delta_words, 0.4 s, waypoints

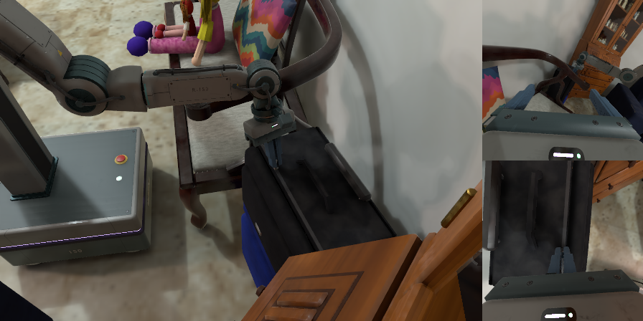R 71 680 559, 16 94 -29, -87 0 -49, 4. L -150 490 1226, 52 15 -84, -79 -30 -54, 110. Camera 1311, -1 77 64, 100 2 0

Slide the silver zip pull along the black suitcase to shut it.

R left 22 away 59 tipaway 6 ccw 1 tipleft 4 close 4 L right 0 tipaway 0
